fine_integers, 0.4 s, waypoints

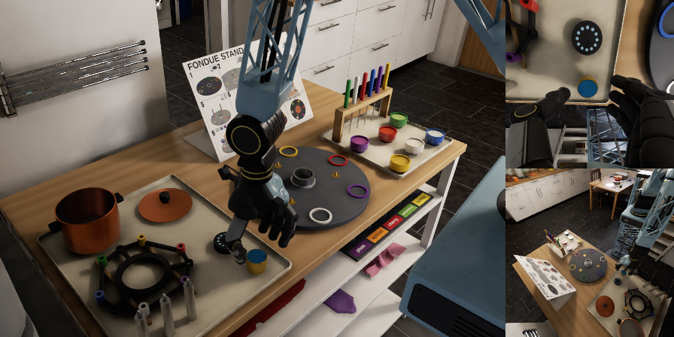R 505 135 75, 0 -3 -100, -9 -100 3, 70, tips 0 -47 176, 30 45 178, 0 46 178, -30 45 178. Camera 71 637 727, 55 -61 -57, -74 -67 0
50492,13521,7455,31109,-1355,-4,6996,0,-4742,17633,3035,4487,17787,0,4584,17816,-3034,4527,17777

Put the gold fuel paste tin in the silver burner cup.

50388,13998,4444,31109,-1353,-3,7035,0,-4784,17637,3034,4468,17790,0,4646,17781,-3034,4564,17781
